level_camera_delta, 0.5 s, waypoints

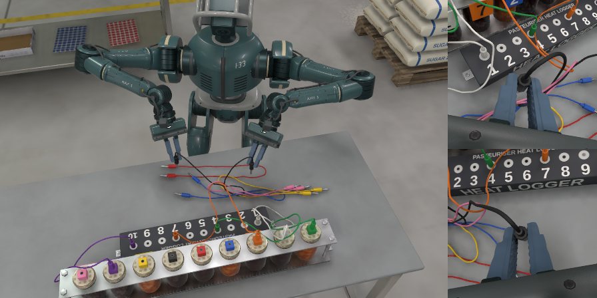R -166 1023 840, 21 80 -56, -94 0 -35, 14. L 89 1023 816, -37 70 -61, -86 -1 51, 13. Base. Camera 2050, 0 76 65, 100 1 0

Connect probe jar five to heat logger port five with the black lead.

R500500500500500500486 L500500500500500500487 B523431624
